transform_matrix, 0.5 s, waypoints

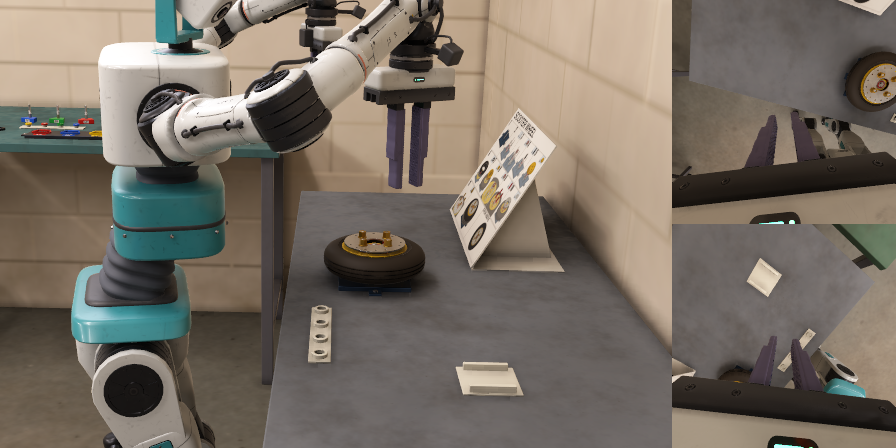R 383 -334 1150, 0 0 -100, -97 -25 0, 24. L 384 335 1150, 0 0 -100, 20 -98 0, 24. Base. Camera -3 -1583 1486, 21 93 -30, 98 -21 2
right matrix: 0.254 -0.967 0.000 0.383 -0.967 -0.254 -0.002 -0.334 0.002 0.000 -1.000 1.150; gripper: 0.024
left matrix: 0.981 0.196 -0.003 0.384 0.196 -0.981 -0.001 0.335 -0.003 0.000 -1.000 1.150; gripper: 0.024
base: 0.000 0.000 0.000

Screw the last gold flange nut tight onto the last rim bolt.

done
